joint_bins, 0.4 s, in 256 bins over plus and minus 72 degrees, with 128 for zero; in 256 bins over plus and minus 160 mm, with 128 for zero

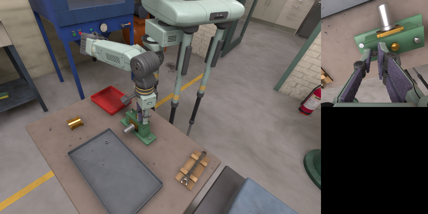R joints -3 111 -76 101 -67 99 111, 475 396 112, 0 0 -100, -4 -100 0, 12. Torso joints 613. Base. Camera 688 808 620, -42 -60 -69, -86 50 8

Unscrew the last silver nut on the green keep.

126 122 133 128 123 134 42 21 127 128 128 128
